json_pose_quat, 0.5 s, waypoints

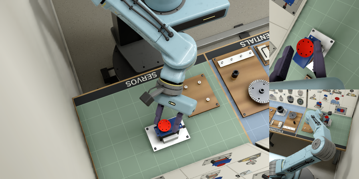R 547 -217 90, 53 -46 -71, -74 -66 -12, 41. Camera 825 -356 965, -40 11 -91, 35 94 -4
{"arm": {"position": [0.547, -0.217, 0.090], "rotation": [0.103, 0.834, -0.401, 0.366], "gripper": 0.041}}

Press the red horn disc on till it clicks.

{"arm": {"position": [0.547, -0.219, 0.095], "rotation": [0.109, 0.848, -0.396, 0.335]}}
